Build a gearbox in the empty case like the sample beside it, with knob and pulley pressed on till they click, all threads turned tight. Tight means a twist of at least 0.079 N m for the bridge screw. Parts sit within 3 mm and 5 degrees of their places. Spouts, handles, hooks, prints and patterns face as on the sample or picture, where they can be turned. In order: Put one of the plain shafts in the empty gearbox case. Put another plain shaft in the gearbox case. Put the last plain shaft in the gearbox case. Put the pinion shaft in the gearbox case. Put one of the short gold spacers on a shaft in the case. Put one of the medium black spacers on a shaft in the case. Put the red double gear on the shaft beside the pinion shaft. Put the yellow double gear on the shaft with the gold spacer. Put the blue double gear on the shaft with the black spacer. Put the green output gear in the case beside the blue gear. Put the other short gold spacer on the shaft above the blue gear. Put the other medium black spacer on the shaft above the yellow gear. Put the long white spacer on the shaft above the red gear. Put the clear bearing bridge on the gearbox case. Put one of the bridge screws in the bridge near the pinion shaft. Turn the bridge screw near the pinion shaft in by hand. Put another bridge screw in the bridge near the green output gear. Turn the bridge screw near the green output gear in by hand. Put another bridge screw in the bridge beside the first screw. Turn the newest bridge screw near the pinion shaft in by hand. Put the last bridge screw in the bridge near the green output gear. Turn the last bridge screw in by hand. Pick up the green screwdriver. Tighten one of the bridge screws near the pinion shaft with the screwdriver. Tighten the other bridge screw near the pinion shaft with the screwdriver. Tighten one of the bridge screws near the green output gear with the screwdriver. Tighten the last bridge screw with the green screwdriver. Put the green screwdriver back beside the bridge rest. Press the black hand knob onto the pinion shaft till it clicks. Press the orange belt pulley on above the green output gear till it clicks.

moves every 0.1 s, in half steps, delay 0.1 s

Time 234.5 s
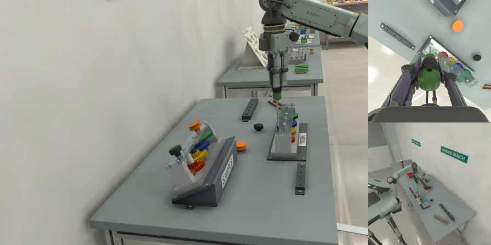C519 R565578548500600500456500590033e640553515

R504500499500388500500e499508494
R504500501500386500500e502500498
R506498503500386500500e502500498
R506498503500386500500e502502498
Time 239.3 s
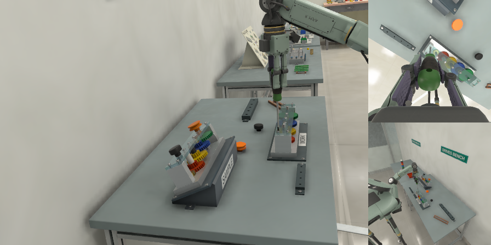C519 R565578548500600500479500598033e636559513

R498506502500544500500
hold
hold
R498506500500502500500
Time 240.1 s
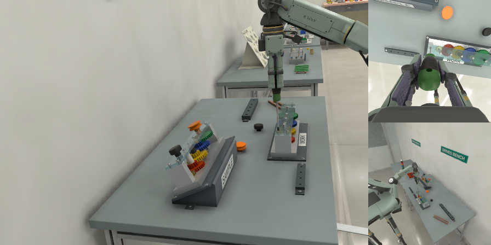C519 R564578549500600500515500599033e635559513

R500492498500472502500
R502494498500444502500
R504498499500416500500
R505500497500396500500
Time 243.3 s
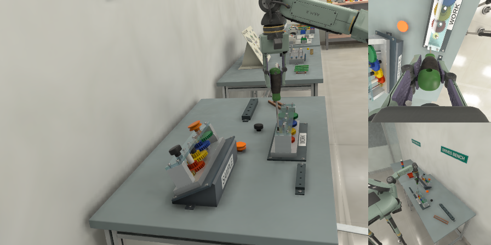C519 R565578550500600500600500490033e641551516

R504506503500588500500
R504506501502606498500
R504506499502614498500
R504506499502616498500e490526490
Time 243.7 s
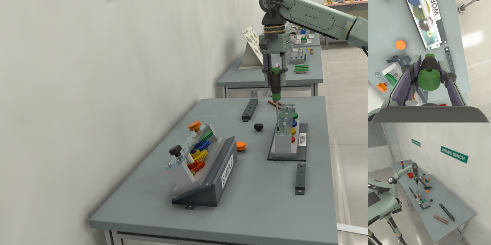C519 R565578551500600499572500430033e638557514

R505506497502618498500e501510494
R505506497502618498500e505504495
R503506496500620498500e503504494
R503506496500618498500e501504496
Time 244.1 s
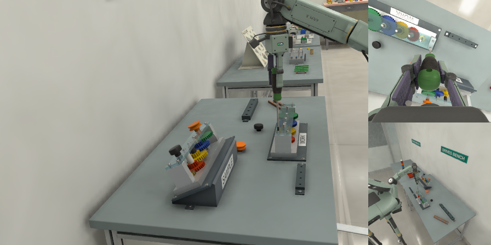C519 R566579550499600500494500400033e637559513

R501506494500616498500e503504496
R499506494500616498500e503504496
R499506494500618498500e503502496
R497506493500616498500e502502498
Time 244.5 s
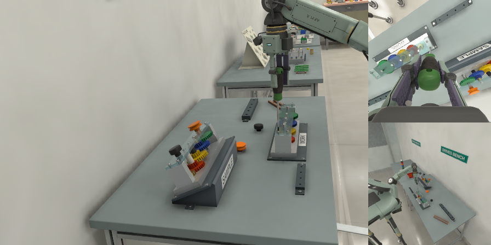C519 R567579549500600500420499440033e637560512

R497506493500616498500e500504498
R495506495500616498500e500504498
R494506497500616500500e498502500
R494506497500616500500e498502500
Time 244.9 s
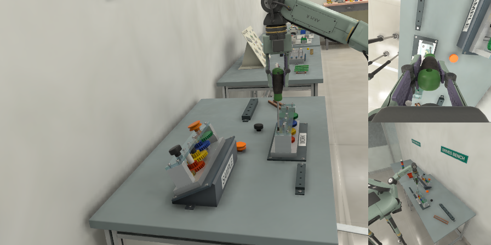C519 R566579548500600500402500520033e637560512

R494506499500616500500e496502499
R494506499500616500500e496502501
R494506501500620500500e496502501
R493506503500614500500e496502501
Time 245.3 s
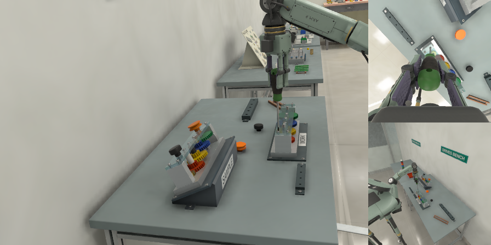C519 R565579548500600500452500588033e637559513

R495506503500596500500e496502499
R496506501500578500500e498504500
R498506500500544500500
R498506500
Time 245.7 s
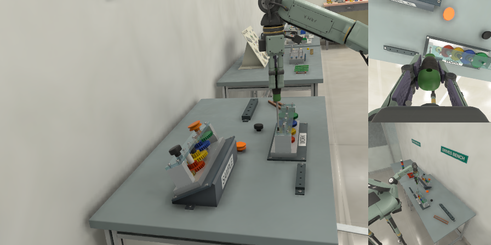C519 R564579548500600500513500599033e636559513

hold
hold
R500500500
R500494500500496500500e508488503
R500492498500474500500e513480504
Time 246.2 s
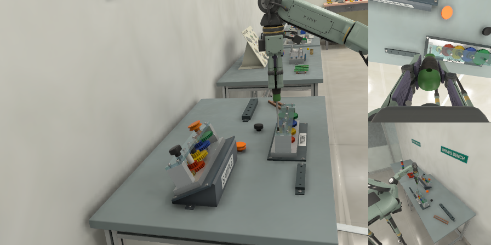C519 R564579549500600500516500599033e635560513

R503494496500444502500e517476505
R505498497500416502500
R504500499500396500500
R504498499502388500500e514486502
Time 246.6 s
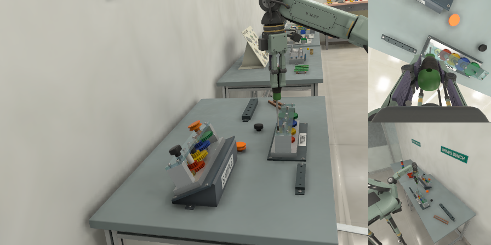C519 R564578548500600499477500597033e639555515

R504498499500384500500e503504496
R504500499500386500500e503502496
R506502501500386500500e505500497
R506500503500388500500e501506496
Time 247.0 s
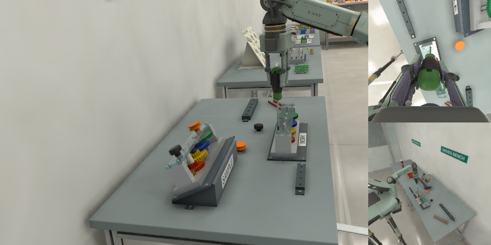C519 R565578548500600500412500547033e641553515

R504500503500386500500e500504498
R503498505500388500500e500500500
R503498507500386500500e500500500
R501500506500384500500e500498502
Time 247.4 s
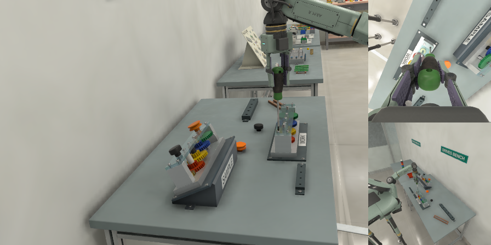C519 R566578549500600500406500465033e641554514

R499500504500386500500e498502500
R499500504500386500500e498500500
R499500506500386500500e499496504
R497500506498386500500e497498504
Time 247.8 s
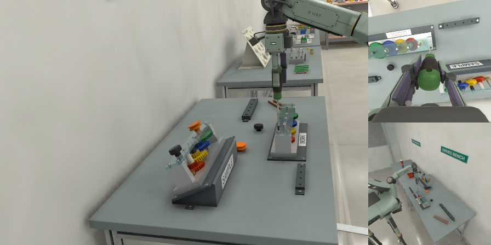C519 R566578550500600501465501406033e641554514

R495498503498386502500e499494506
R496498501500388502500e498498502
R496500501500384500500e499496504
R494500501500384500500e497496504
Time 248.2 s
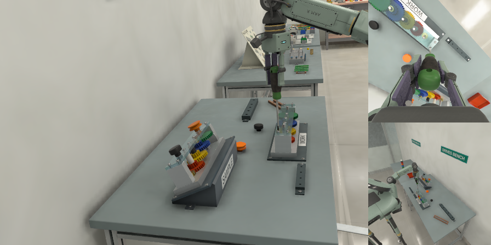C519 R566577551500600500547500412033e641553515

R494500499500388500500e492506501
R496500499500404500500e496504499
R498502498500426500500
R498506500500458500500
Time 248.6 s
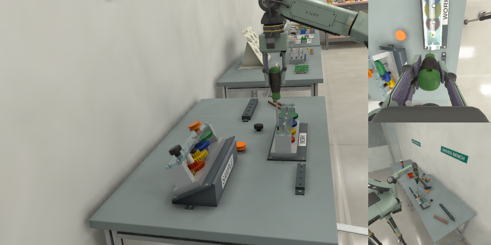C519 R565578550500600500596500473033e639553516

R500510500
R500508500500498500500
hold
hold
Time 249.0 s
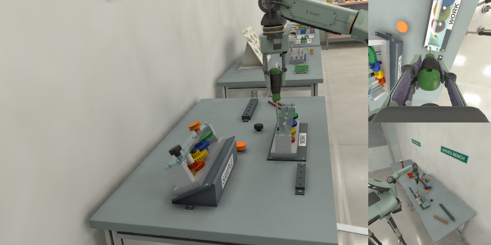C519 R564579550500600500600500492033e641551516

R500506500502530500500
R502506502502562500500
R504506503500588500500
R504506503500606500500
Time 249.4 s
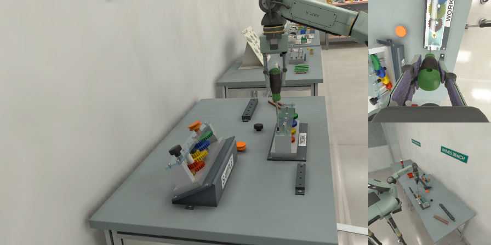C519 R565579550500600500596500471033e640553515

R504506499502616498500
R505506497502614498500e490526490
R505506497502618498500e501510494
R505506497502616498500e505504495
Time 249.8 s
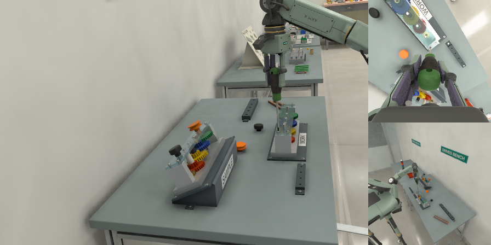C519 R566579550500600499545500411033e636559513

R503506496500614498500e503504496
R503506496500616498500e503504496
R501506494500616498500e503502496
R499506494500616498500e503502496
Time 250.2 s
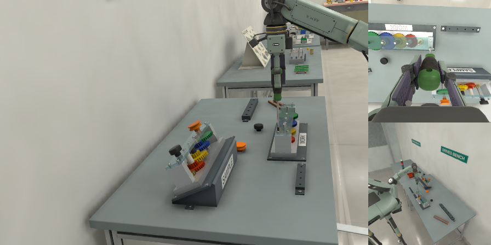C519 R567579550499600499462499408033e637560512

R499506494500616498500e500504498
R500500500500486500500e500500500
hold
R500500502
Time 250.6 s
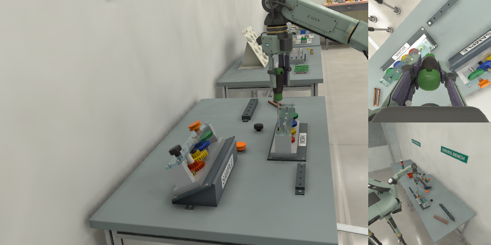C519 R567579549500600500422499437033e638560512

hold
hold
R500504498502512500500
R500506498502526500500e501504496
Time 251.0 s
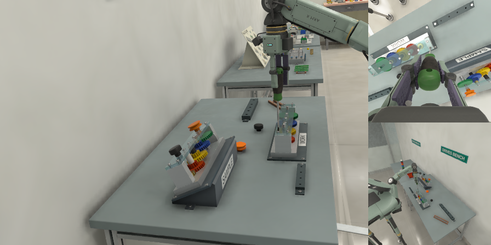C519 R567579549500600500432499427033e637559512

R498506498500534498500
R498506498500534498500e500502500
R498508498500522498500
hold
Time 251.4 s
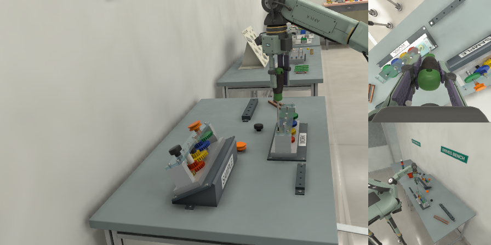C519 R567579549500600500418500443033e637560512

hold
R500496500
R502486500500498500500e507482507
R504484501500472500500e515472509
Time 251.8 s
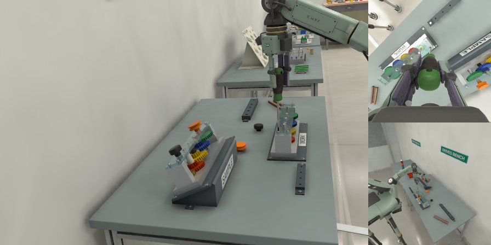C519 R566579549500600500417500445033e637560512

R506488499500442500500e519470509
R504498499500424500500e521474508
R504500499500418500500e510492500
R506498499500418500500e507498497
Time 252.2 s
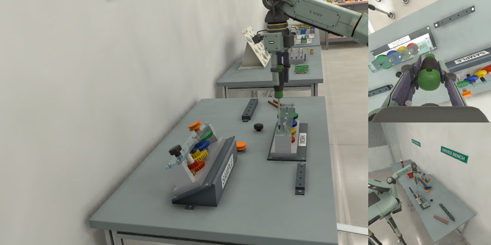C519 R567577549500600500442500418033e641554514

R506500499500418500500e501506496
R506500499500420500500e504500499
R504500501500418500500e501504496
R506498499500416500500e503500496
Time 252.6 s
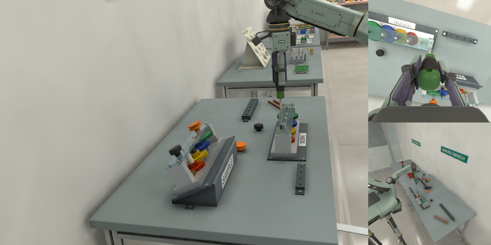C519 R568577548500600500499500400033e642554513

R506500499500418500500e501506496
R506500499500418500500e504500499
R504500499500418500500e501504496
R506498499500416500500e501504496
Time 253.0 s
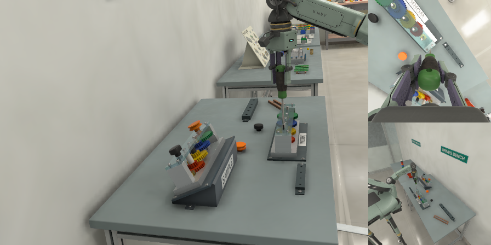C519 R570577548500600500558500418033e643555512

R506500499500418500500e501506496
R506500499500418500500e502500498
R504500499500422500500e501504496
R504500499500450500500
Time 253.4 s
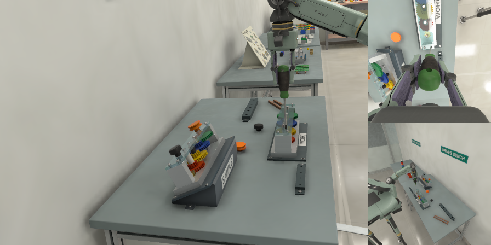C519 R571577548500600500594500467033e643556512

hold
hold
R500498502500500500500
hold
R500500500
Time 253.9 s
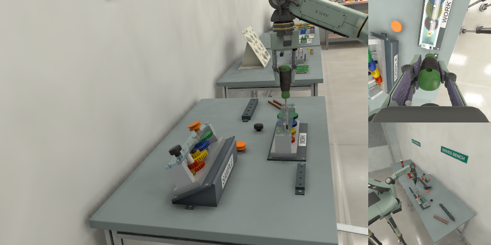C519 R571576548500600500599500489033e644556511

R500508500
R500514502500506498500
R500510502500528498500
R502506502500556500500
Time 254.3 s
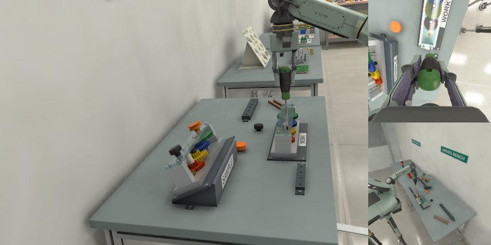C519 R571578548500600500599500484033e643556511

R504506501502584500500e493516493
R504504501502604500500e503506494
R504504499502612498500e505502497
R504504499502614498500e505504497
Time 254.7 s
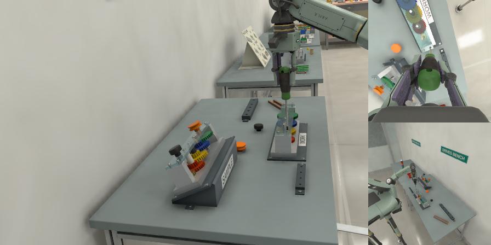C519 R572578548500600499568500427033e642559510

R505504497502612498500e505504495
R505504497502616500500e505504495
R503504496500616498500e505504495
R501504496500614498500e502502498
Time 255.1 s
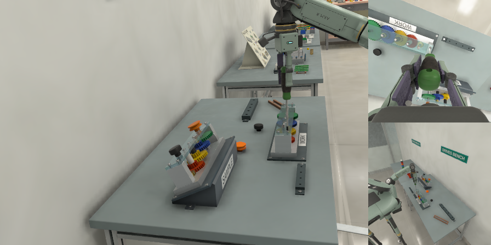C519 R573578548500600500491500400033e643559509

R501504494500614498500e505502497
R501504494502614498500e505502497
R499504494500616498500e502502498
R497504495500616498500e500504498
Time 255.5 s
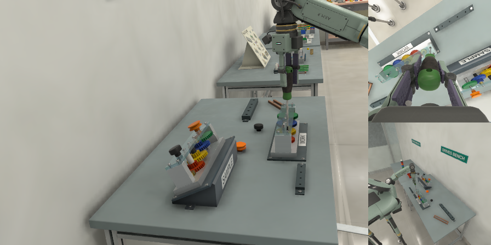C519 R573578547500600500420500440033e644559509

R497504495500616498500e500502498
R497504495500614500500e500500500
R496504497500612500500e500502500
R494504497500614498500e498502502
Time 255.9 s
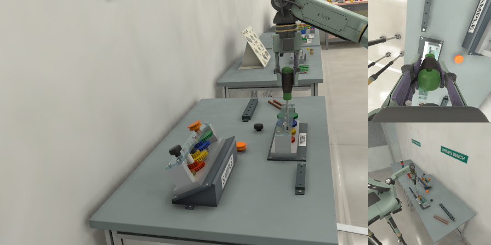C519 R573578546500600500402500521033e644559509

R494504499500616498500e496500501
R494504499500616498500e496500501
R494504501500616500500e496502501
R495504503500610500500e496502501
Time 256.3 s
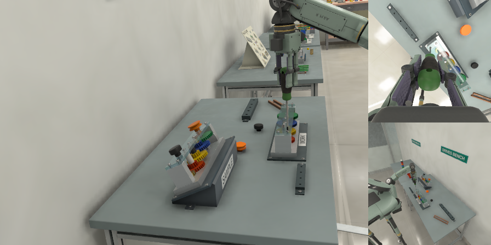C519 R572578546500600500452500588033e643559510

R495504503500594500500e496502501
R496504501500574500500e498502500
R498504500500544500500
R498504500500516500500
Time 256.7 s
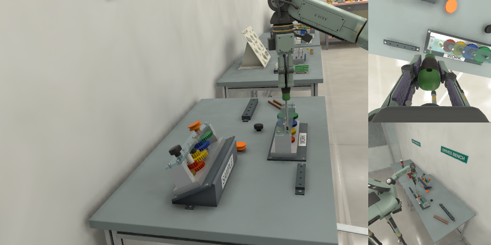C519 R571578546500600500513500599033e642559510

hold
hold
R500498500
R500492498500496500500e508488503
R500492498500472500500e515478507
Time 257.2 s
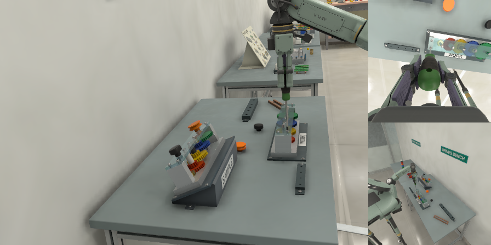C519 R571578546500600500516500599033e642559510

R502496498500442500500e515482505
R505498497500416502500e510494500
R503498496500398502500e505502497
R504498499500386500500e503502496
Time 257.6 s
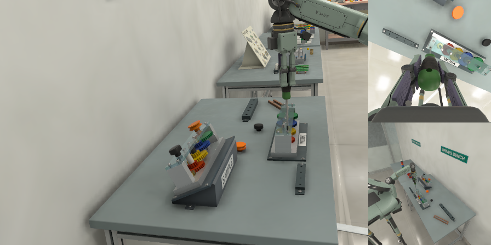C519 R571577546500600500478500597033e644556511

R506500499500386500500e503502496
R506500501500384500500e503504496
R506500501500384500500e500504498
R504500503500384500500e500502498
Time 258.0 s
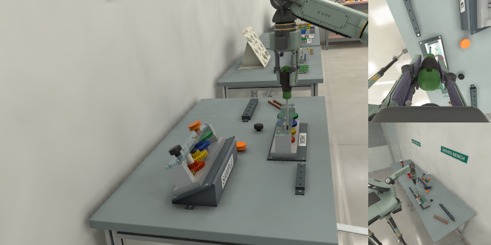C519 R572577546500600500412500548033e645556510

R504500503500386500500e502500498
R503500505500384500500e500500500
R503500505500384500500e500500500
R501500506500384500500e500498502
